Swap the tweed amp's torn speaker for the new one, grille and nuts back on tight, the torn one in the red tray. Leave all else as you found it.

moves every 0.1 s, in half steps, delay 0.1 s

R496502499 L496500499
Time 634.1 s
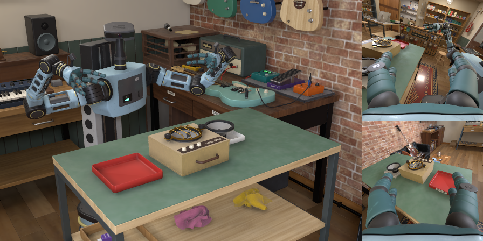C521 R409628681587529460457505410112t519434631i519566631m481566631r481434631e324673735 L519633779429507430431476568112t519566631i519434631m481434631r481566631e519681855

R496500499 L496498499
R496492499e501480496 L496490499e500492511
R496480499e501468496 L499478499e500480511
R497464497e501454496 L499462499e500464511
R496450499e501442493 L497448500e500452511
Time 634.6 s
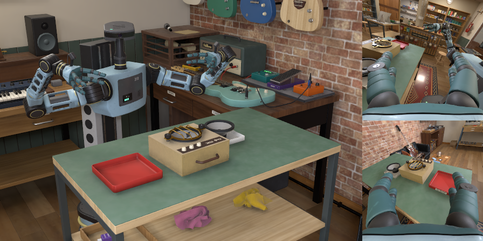C521 R409626681587529460457505410112t519434631i519566631m481566631r481434631e324670734 L519631779429507430431476568112t519566631i519434631m481434631r481566631e519678855

R496438499e503432489 L496436499e502442510
R496438499e503432489 L496436499e502442510
R497444497e503436491 L496442499e502446510
R497446497e501438493 L497446497e500448511
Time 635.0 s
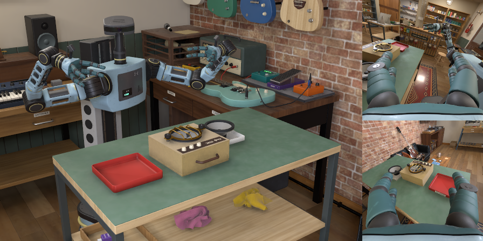C521 R409618681587529460457505410112t519434631i519566631m481566631r481434631e325663734 L519623779429507430431476568112t519566631i519434631m481434631r481566631e519671855

R497450497e501438496 L497448497e499450513
R496448499e501436496 L497446497e499448513
R496446499e501434496 L497444500e500446511
R496446499e501436496 L497444500e499446513
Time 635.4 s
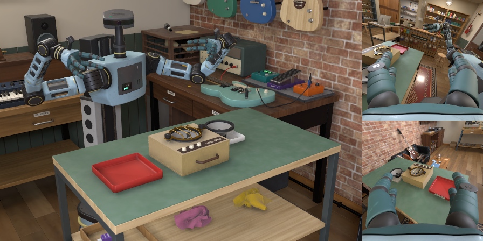C521 R409609681587529460457505410112t519434631i519566631m481566631r481434631e325655733 L519614779429507430431476568112t519566631i519434631m481434631r481566631e519663855

R496444499e501432496 L497442500e499444513
R496440499e501430496 L497438497e499440513
R496438499e500428497 L497438497e500440514
R496442499e500432497 L496442499e500444514
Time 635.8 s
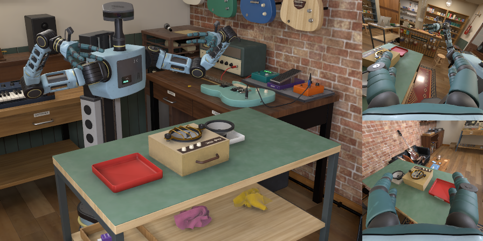C521 R409601681587529460457505410112t519434631i519566631m481566631r481434631e325646733 L520605779429507430431476568112t519566631i519434631m481434631r481566631e519654854

R496446499e500434497 L496444499e500446514
R496446499e501436496 L496444499e499446513
R496442499e501432496 L496440499e500442511
R496440499e501430496 L496438499e499440513
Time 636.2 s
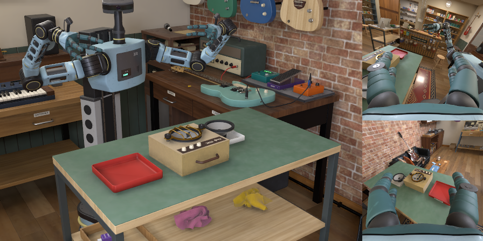C521 R409591681587529460457505410112t519434631i519566631m481566631r481434631e325637734 L519596779429507430431476568112t519566631i519434631m481434631r481566631e519645854

R496440499e501428496 L496438499e500440514
R496446499e500432497 L497444500e499444516
R496456496e499440504 L499454499e499452518
R496470496e497454503 L497468497e498466517
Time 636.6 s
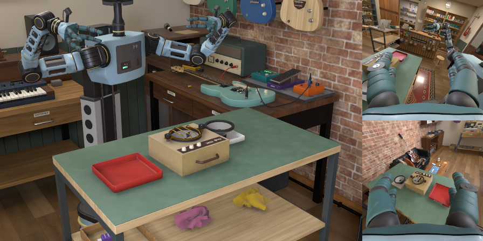C521 R409581681587529460457505410112t519434631i519566631m481566631r481434631e325626734 L519586779429507430431476568112t519566631i519434631m481434631r481566631e519634855

hold
R496494499
hold
hold
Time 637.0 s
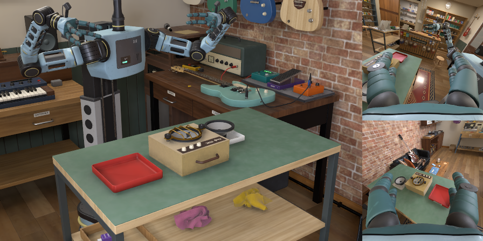C521 R409578681587529460457505410112t519434631i519566631m481566631r481434631e324623735 L519583779429507430431476568112t519566631i519434631m481434631r481566631e519631855

hold
B501499498
B508494489
B519486474
B531476458
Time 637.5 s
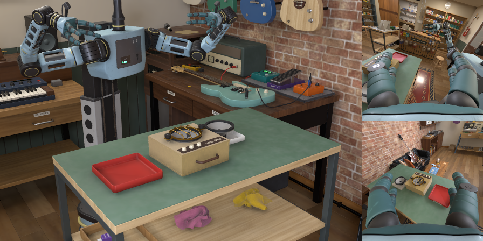C521 R408578681587529459456505410112t519434631i519566631m481566631r481434631e324623734 L519583778428506431432476569112t519566631i519434631m481434631r481566631e520631853

B540467444
B548460433
B552458429
B549461433
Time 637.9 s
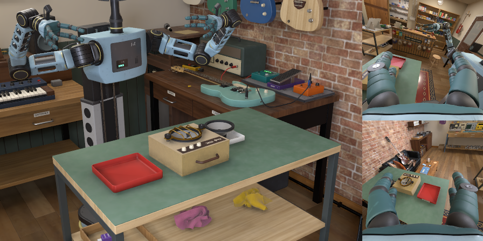C521 R391579660580529447443506418112t519434631i519566631m481566631r481434631e318622729 L515582740419508442442476578112t519566631i519434631m481434631r481566631e529632818

B544466439
B536472448
B527479461
B516488477
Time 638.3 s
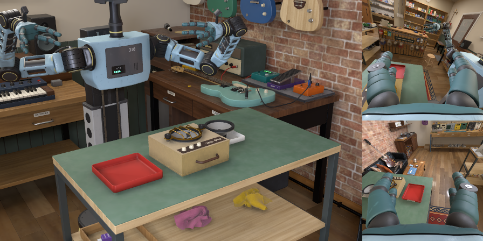C521 R369578642568529433429506430112t519434631i519566631m481566631r481434631e308622722 L507583697409507459458476588112t519566631i519434631m481434631r481566631e533632768

hold
hold
hold
L500502503
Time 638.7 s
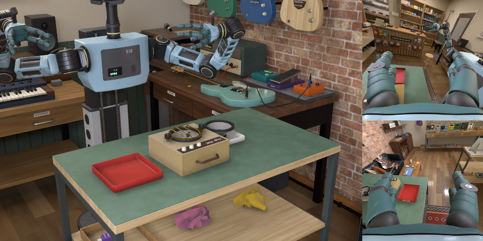C521 R366578642567529431427505432112t519434631i519566631m481566631r481434631e307622722 L505583693408507461461476589112t519566631i519434631m481434631r481566631e533632765

hold
hold
hold
hold
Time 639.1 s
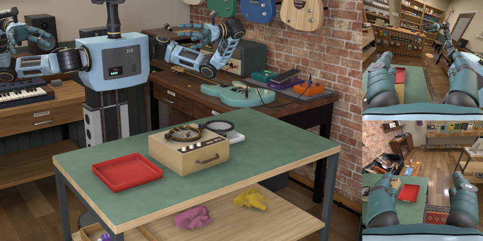C521 R366578640567529431427506432112t519434631i519566631m481566631r481434631e307622722 L505583691408507461461476589112t519566631i519434631m481434631r481566631e533632765

hold
hold
hold
hold
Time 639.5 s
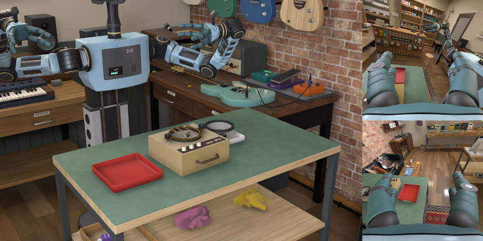C521 R366578641567529431427505432112t519434631i519566631m481566631r481434631e307622722 L505583692408507461461476589112t519566631i519434631m481434631r481566631e533632765

hold
hold
R523518505518506492500t500511500i500490500m500490500r500510500 L501514501501500493500t500489500i500511500m500511500r500489500
R548538504539514482500t500512500i500488500m500488500r500512500 L504528496504500484500t500488500i500512500m500512500r500488500
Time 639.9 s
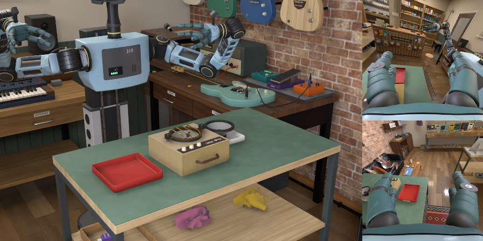C521 R366578641567529431427506432112t519435631i519565631m481565631r481435631e307622722 L505583692408507461461476589112t519566631i519434631m481434631r481566631e533632765

R584562505564526470500t500511500i500489500m500489500r500511500 L508548491505500472500t500489500i500511500m500511500r500489500
R609580507584536461500t500511499i500490499m500490499r500510499 L511564486507502463500t500489500i500511500m500511500r500489500
R625592508595546458500t500511500i500489500m500489500r500511500 L514576483509502456500t500489500i500511500m500511500r500489500
R633600508599554456500t500511500i500489500m500489500r500511500e507414446 L514582480509504450500t500489500i500511500m500511500r500489500
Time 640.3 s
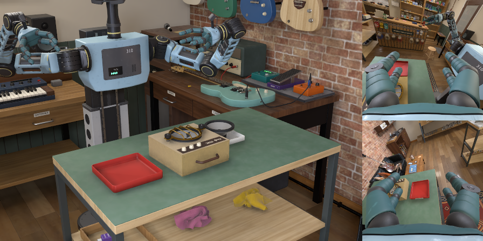C521 R381589641562544435422542454080t519453631i519549631m481549631r481451631e307613722 L506591690410523462458480588080t519547631i519451632m481451632r481549632e534629764

R636604508599562456500t500512500i500488500m500488500r500511500e518416415 L515588478511504447500t500489500i500511500m500511500r500489500
R636604508598566458500t500512500i500489500m500489500r500511500e532430379 L514588477511504445500t500489500i500511500m500511500r500489500
R636604508595572461500t500512500i500489500m500489500r500511500e552458337 L514590477513504446500t500489500i500511500m500511500r500489500
R636602508591576465500t500512500i500488500m500488500r500511500e583520287 L512590478513506446500t500488500i500511500m500511500r500489500
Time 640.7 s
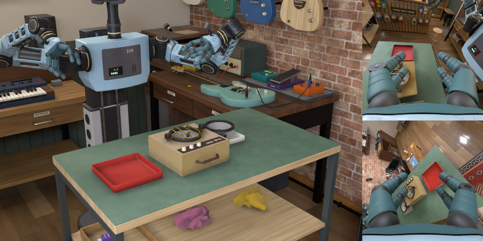C521 R398603642555561443426567502056t519466631i519538631m481538631r481462631e309604713 L508603686418546465455486588057t519536631i519462632m481462632r481538632e534627763

R626596507583578468500t500512500i500488500m500488500r500512500e625594260 L512584481511506450500t500488500i500512500m500512500r500488500
R616588505574578471500t500512500i500488500m500488500r500512500e657634277 L511580483511506453500t500487500i500512500m500512500r500488500e498476490
R612586504571580474500t500506500i500488500m500488500r500513500e679636317 L509576481510506454500t500494499i500513499m500513499r500487499e500468492
R619588508570586478500t500504500i500494500m500494500r500506500e691608359 L509580481511506453500t500495499i500506499m500506499r500494499e497472486
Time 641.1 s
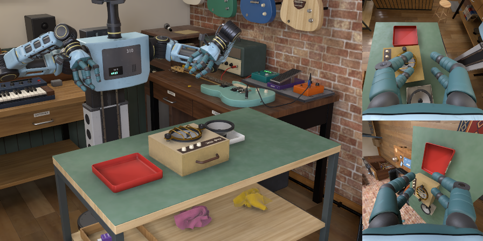C521 R419619642544578455453562563025t519481631i519523632m481523632r481477632e329616673 L510618682434569472455493589027t519520631i519477632m481477632r481523632e533623761

R630594511570592484500i500494500m500494500r500506500e688568394 L511584483511508450500t500497500i500506500m500506500r500494500
R639598513569600488500t500507498i500491497m500491497r500509497e676530422 L514588480513508449500t500492498i500510497m500510497r500490497
R642600510565604493500t500501500i500498500m500498500r500503500e665506445 L514590477516510449500t500499500i500503500m500503500r500497500
R643598509562608495500e659486460 L512590476517510447500
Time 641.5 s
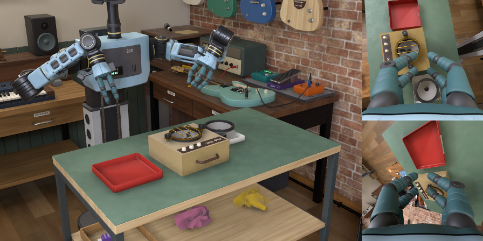C521 R436632643533588467491538592014t519485630i519515630m481515630r481484630e350625661 L512630679450584479458498591014t519514630i519485630m481485630r481515630e533621759

R645592507558612500500i500502501m500502501r500498501e662478474 L511588474517510447500
R647584507554614504500e668470488 L512588473517510447500e476474464
R652576506550616509500e678470507 L515586470517510450500
R657566506544618512500 L518580470516510451500
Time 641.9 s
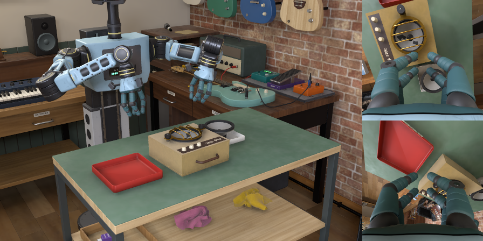C521 R458646644517597482545508589017t519483631i519517631m481517631r481483631e374623656 L515644675474596489463500593017t519517631i519484631m481484631r481516631e530619754

R650556504537612513500 L516572471516510457500
R630546505529598516500 L513558474512508464500
R598532504519574512500 L509542481509506473500
R557520504510546507500
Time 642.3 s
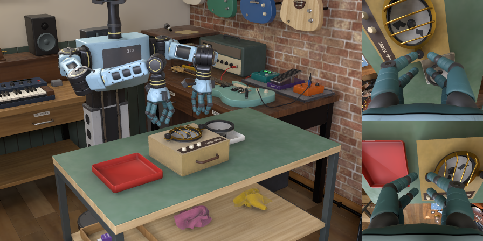C521 R480655645502600497586499551017t519483631i519517631m481517631r481483631e403620661 L518655671495600499467500594017t519517631i519484631m481484631r481516631e525617747

R526508502
hold
hold
hold
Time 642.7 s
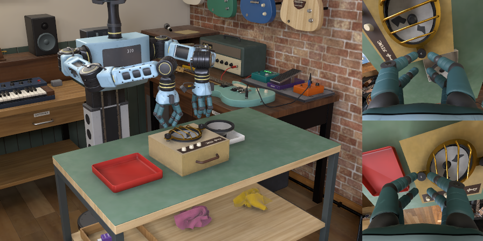C521 R485657645500600500592500538017t519483631i519517631m481517631r481483631e413618667 L519656670500600500468500595017t519517631i519484631m481484631r481516631e523617745

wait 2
L497502503
R494500503 L496502504
hold
L496502504
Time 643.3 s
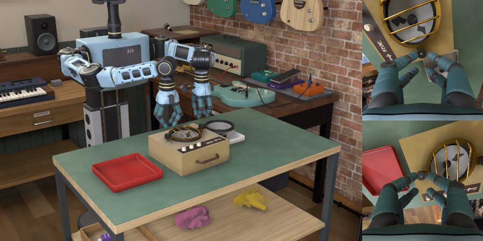C521 R486657645500600500592500538017t519483631i519517631m481517631r481483631e413618667 L519657670500600500468500595017t519517631i519484631m481484631r481516631e523617745

hold
hold
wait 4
R497520500500504500500 L500518500500512500500
R496538499500510500500 L500536497500522500500
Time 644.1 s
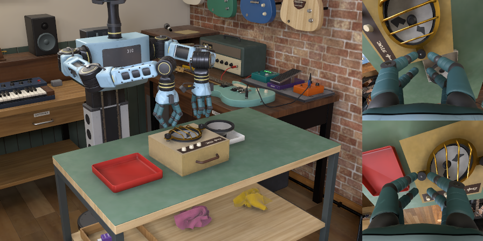C521 R485657645500600500592500538017t519483631i519517631m481517631r481483631e413618667 L518657670500600500468500595017t519517631i519484631m481484631r481516631e523617745

R496552496500512500500 L498552496500526500500
R496554496500510500500 L498556496500524500500
R497550497 L499550499500516500500
R497542500 L499542501
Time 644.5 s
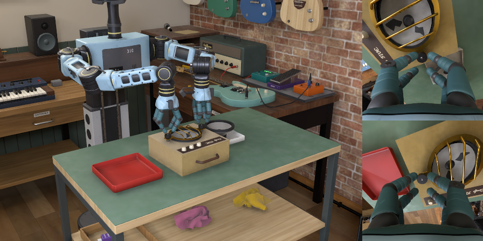C521 R485663645500600500594500534017t519483631i519517631m481517631r481483631e412621666 L519663669500600500479500598017t519517631i519484631m481484631r481516631e523619745

R496528502 L497528503
hold
R497508503
hold
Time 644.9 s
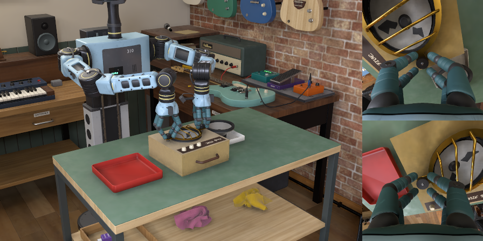C521 R485668644500600500595500532017t519483631i519517631m481517631r481483631e412623666 L518668669500600500483500598017t519517631i519484631m481484631r481516631e523622745

hold
hold
Rt500506500i500495500m500495500r500506500 Lt500496500i500505500m500505500r500495500
hold
Rt500506500i500495500m500495500r500506500 Lt500496500i500505500m500505500r500495500
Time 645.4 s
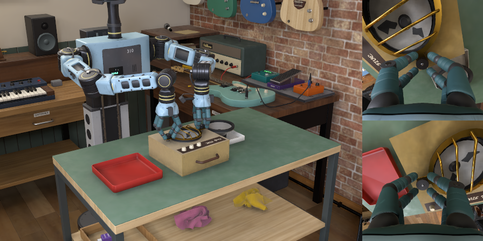C521 R485668644500600500595500532015t519484631i519516631m481516631r481484631e412623666 L518668669500600500483500598016t519516631i519484631m481484631r481516631e523622745

Rt500506500i500494500m500494500r500506500 Lt500496500i500505500m500505500r500495500
Rt500506500i500495500m500495500r500506500 Lt500496500i500505500m500505500r500495500
R497500503500492500500t500505500i500494500m500494500r500506500 L499502501500492500500t500496500i500505500m500505500r500495500
R497500503500454500500t500502499i500498499m500498499r500502499 L499502501500454500500t500496500i500505500m500505500r500495500
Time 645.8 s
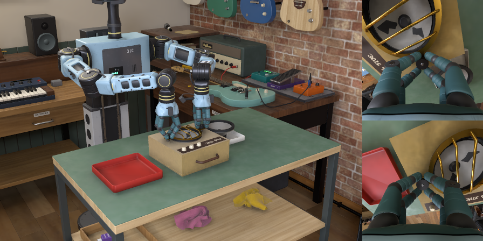C521 R485668644500600500595500532000t519493632i519509631m481509631r481492632e412623666 L518668669500600500483500598003t519510631i519491631m481491631r481509631e523622745

R497500503500410500500t500509496i500487494m500487494r500513494 L499502501500408500500t500496500m500500499
R499502501500372500500t500515491i500477487m500477487r500523486 L499502504500372500500t500499500i500501499m500502499r500498499
R499500501500352500500t500520489i500471482m500472482r500529481 L499500504500352500500t500492496i500513494m500514494r500487494
R497500503500344500500t500519488i500472481m500474482r500527481 L497500503500344500500t500485491i500524486m500525486r500477486
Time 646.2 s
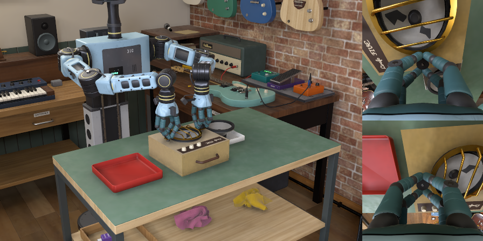C521 R485668644500600500578500563000t519496630i519505630m481504630r481497630e411623666 L519668669500600500450500587000t519508631i519493631m481492631r481506631e523622745

R497500503500342500500t500518489 L499500501500342500500t500480488i500530480m500531480r500470480
R497500503499340499500 L499500501499340499500t500481489
R497500503499340499500 L497500503499340499500e494510494
R497500503499340499500 L497500503499340499500
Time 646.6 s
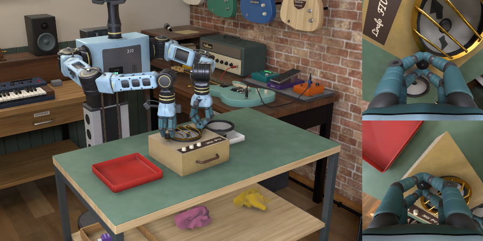C521 R485668644500600500497500600000t519498629i519505630m481503629r481496630e411621666 L519668669500600500401500513000t519506630i519496630m481494631r481504630e522623745

R497500503500340500500 L497500503500340500500
R497500503500342500500 L499500504500340500500
R497500503500342500500 L500500503500340500500
R497500503500342500500 L500500503500340500500
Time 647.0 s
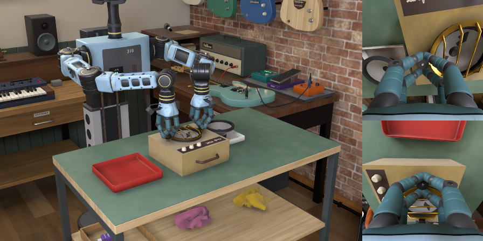C521 R485668644500600500424500565000t519499629i519505630m481503629r481496630e411620666 L518668669500600500424500435000t519506630i519496630m481494631r481504630e522625745

R497500503500340500500 L497500503500340500500e490514493
R497502503500340500500 L497500503500340500500
R497502503499340499500t499515491 L497500503500340500500
R496502502499340499500 L499500501500340500500
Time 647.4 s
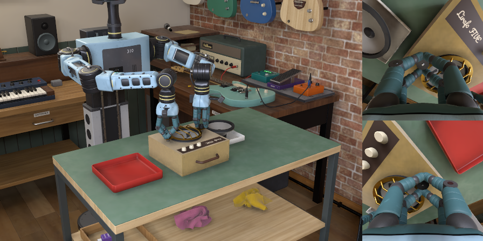C521 R485668644500600500400500498000t519499628i519506631m481503629r481495631e411619666 L519668669500600500487500401000t519506630i519496630m481494631r481504630e521627745

R496500502500340500500 L497500503500340500500
R496500502500340500500 L499500501500340500500
R497500503500340500500 L497500503500340500500
R497500503500340500500 L499500501500340500500
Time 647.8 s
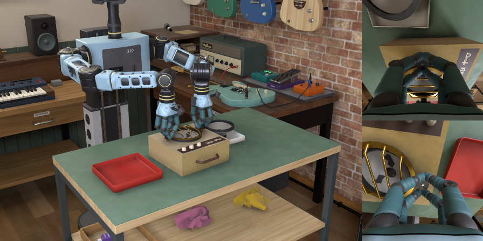C521 R485668644500600500434500425000t519500628i519507631m481502629r481494631e411618666 L518668669500600500565500424000t519506630i519496630m481494631r481504630e521629745

R497500503500340500500 L497500503500340500500
R497502503500342500500i500469479 L499502504501340501500
R497502503500342500500 L499500504500340500500e487514490
R497502503500342500500 L499500501500340500500
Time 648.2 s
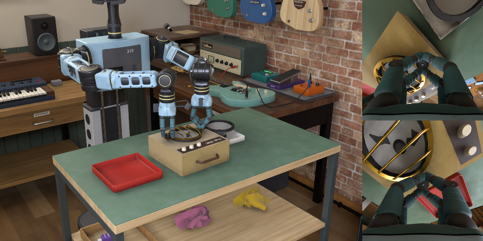C521 R485668644500600500511500401000t519500628i519508632m481503629r481493631e411617665 L518668669500600500600500497000t519506630i519496630m481494631r481504630e520630744

R497502503500348500500 L497502503500348500500
R499502501500386500500 L499502501500386500500
L499502501500432500500
R499500501500470500500
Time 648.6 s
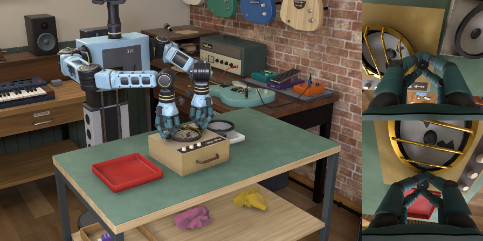C521 R485668644500600500581500442000t519500628i519508632m481503629r481493631e411617665 L519668669500600500569500572000t519506630i519496630m481494631r481504630e518633743

hold
R499502501500496500500
L499500504t500484491i500525483m500527483r500475483
Lt500487494i500520488m500522488r500480488
